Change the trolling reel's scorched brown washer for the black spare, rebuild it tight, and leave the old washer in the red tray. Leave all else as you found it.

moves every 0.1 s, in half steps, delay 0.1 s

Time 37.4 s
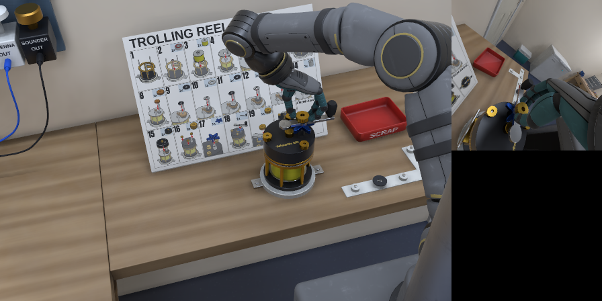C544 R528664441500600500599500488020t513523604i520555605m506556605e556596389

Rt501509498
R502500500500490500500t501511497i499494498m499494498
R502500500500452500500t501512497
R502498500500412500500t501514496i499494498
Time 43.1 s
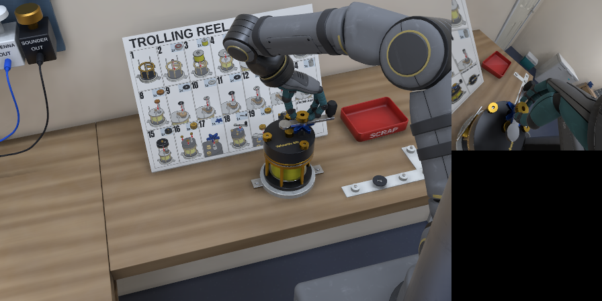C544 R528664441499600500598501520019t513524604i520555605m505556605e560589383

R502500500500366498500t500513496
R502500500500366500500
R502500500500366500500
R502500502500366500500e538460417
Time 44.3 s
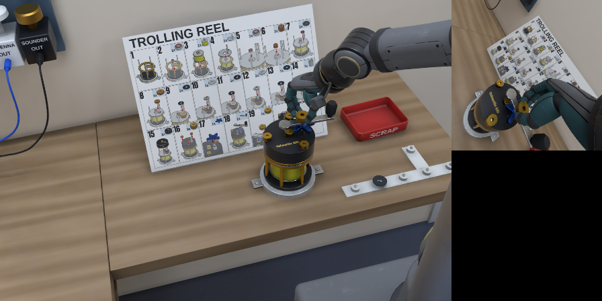C544 R529664440501600500427501568019t513524604i520555605m505556605e604595374

R501498504498366502500
R501500504498364502500
R501500504498364502500e449606591
R500500502498364502500
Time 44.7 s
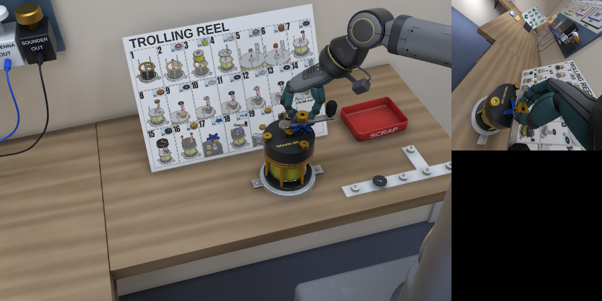C544 R529663441501600501400501508019t514524604i520555605m505556605e609614385

R500500502498364500500t498512496
R498500502496378501500
R498500500496416501500
R498500500498470500500t498508498i499496499m500496498
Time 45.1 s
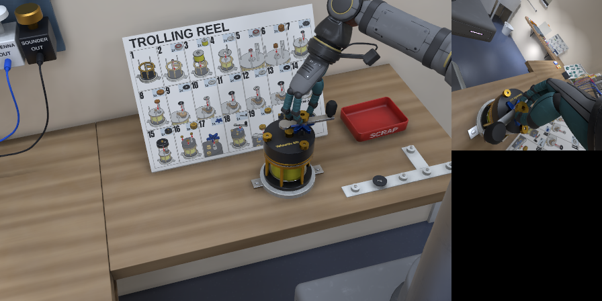C544 R529663441500600501428500431019t513524604i521555605m505556605e591625400

R500500500500540498500t500502500i500499500m500499500e534498487
R500500500500596498500t500499500i500501500m500501500
R500498502498630500500t500499500i500502500m500502500
R502498500498640502500t501498500i500502500m500502500e602452422
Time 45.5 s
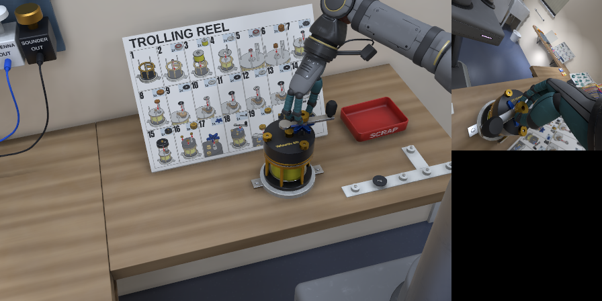C544 R529664441501600501414502448022t513522604i521557605m505557605e600622395

R502498500499644504500t501498500i500502500m500503500
R500500498499642504500t500497500i500503500m500503500
R500500498499642504500t500498500
R500500498499638504500t500498500
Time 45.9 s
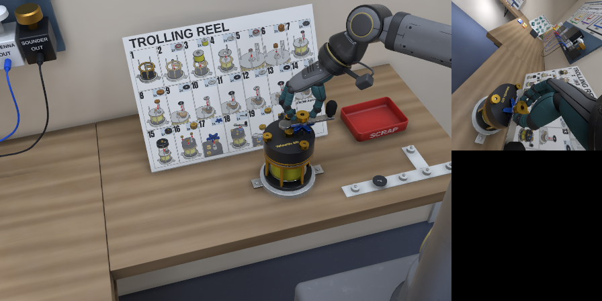C544 R529663441501600500404501528027t513520604i521560605m505560605e609606380

R500502498500634502500i499501500e368322401
R500506498500628502500t499498500
R500504500500630500500
R501496504502636502500
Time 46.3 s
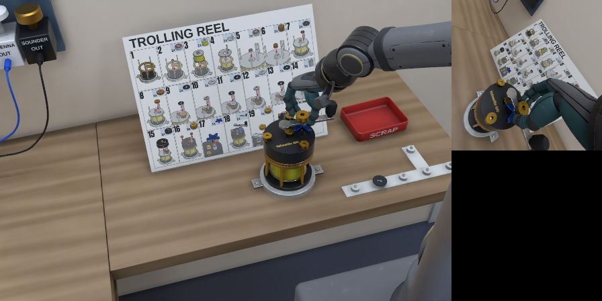C544 R529665440501600498450502587030t513518604i520561605m505561605e584579365

R501486506504642501500
R501486506506644501500e440512533
R501492506504644499500
R501496504504644497500
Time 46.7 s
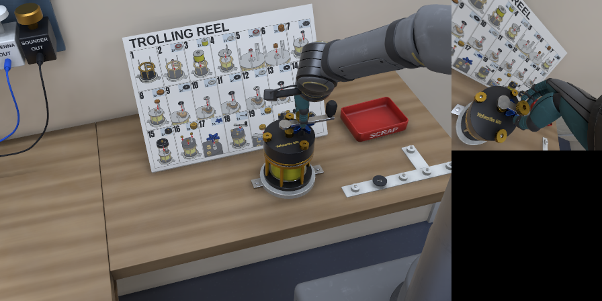C544 R529664441499600499528502596031t513518604i520561605m505561605e569578366

R500498502501644496500
R500500500499644496500t500501500i500498500m501499500
R502502498497644496500t500507500i500492500m501493500e445576591
R500504498498640498500t500509500i500491500m500492500
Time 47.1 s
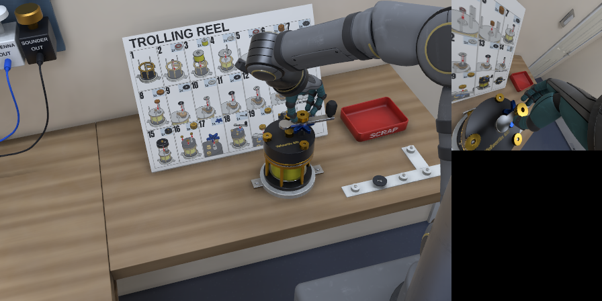C544 R529663441499600501585501553031t513518604i520561605m505560605e563585378

R502504498498604498500t500504499i500498499m500498499
R502502498498560498500t501508498i499498498m500498498
R502502498498522498500t502513496i499497498m500495497
R502500498i499495499
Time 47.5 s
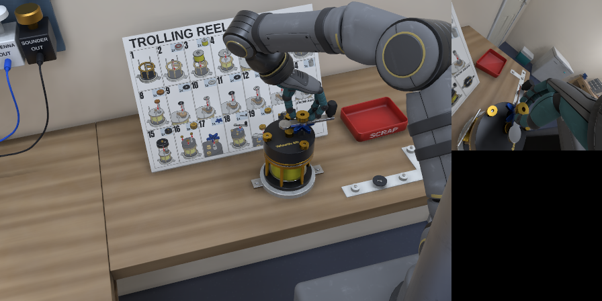C544 R529664441500600500599500488021t512522604i520555605m506556604e556596388

Rm499494499
Rt501512497i499494499
R502500500500484500500
R502498500500444500500t501513497m500495498
R502498500500404500500e536448454
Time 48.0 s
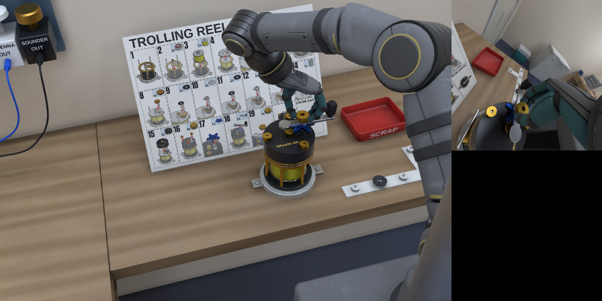C544 R529664441500600500600500492020t513523604i519555605m505555605e557594387

R502498500500376500500
R502498500500368500500
R502498500500364500500
R502496500500364500500e549442410
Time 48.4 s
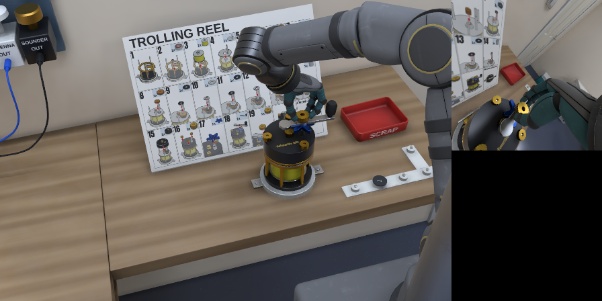C544 R528664441500600500582500557020t513523604i519555605m505555604e564583375

R502496500500364500500
R502498500500366500500
R502498500500370500500
R502498500500378500500e552492470
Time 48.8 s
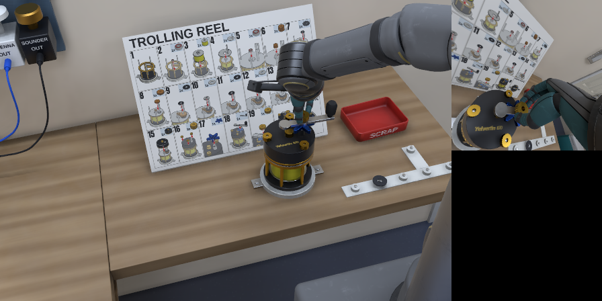C544 R529663441500600499527501596020t513523604i519555605m505555605e570577364

R502500502500386502500
R502498502500390502500t499511497m500494498
R503496504501390504500
R503494504501384504500
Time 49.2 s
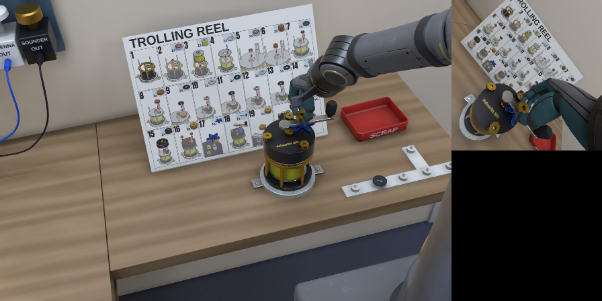C544 R529664440502600499452502588019t513524604i520556605m505556605e589582366

R503494506501378504500
R503496506501370504500
R501498504498366502500
R500500502498364502500e488636595
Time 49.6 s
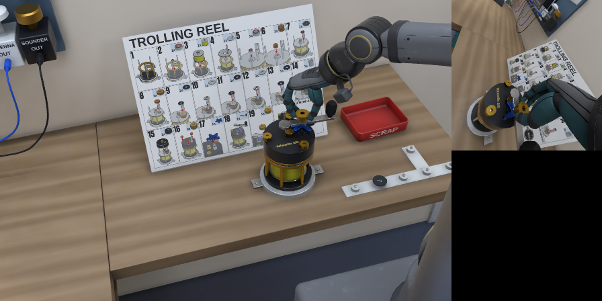C544 R529663441501600500410501544020t512524604i520556605m505556605e608602378

R500502500498364500500
R500502500498364500500
R500502500498364500500
R500500500496382501500e394534560
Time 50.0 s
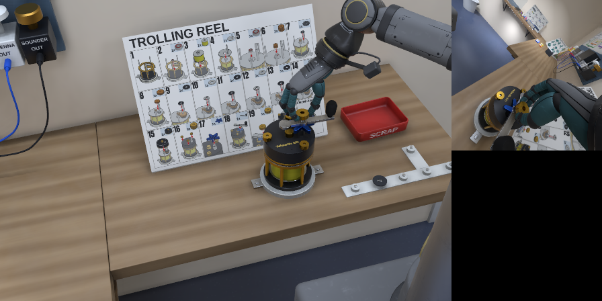C544 R529663441500600501405501468020t512524604i520556605m505556605e603621393

R500498500496424501500
R500498500498466498500
hold
hold
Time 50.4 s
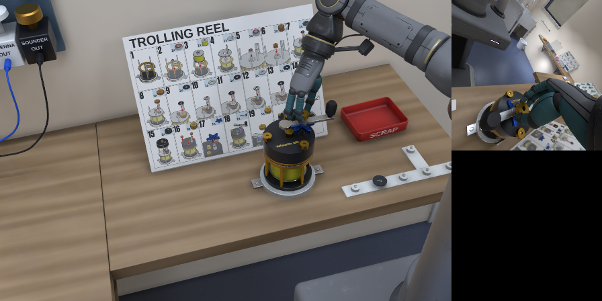C544 R529663441499600500435500424020t512524604i520556605m505556605e590625401

hold
hold
hold
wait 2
R500484500
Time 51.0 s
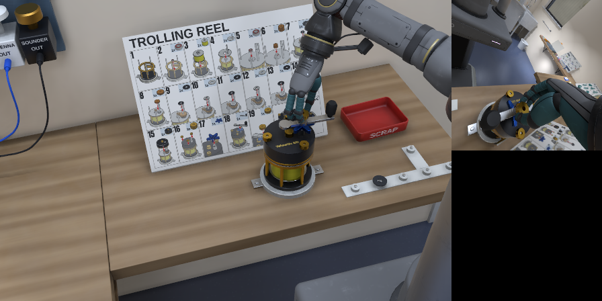C544 R529663441500600500435500424019t512524604i520556605m505556605e590625401

R500470500
R500454500
R495448497500502500500
R478454487500510500500
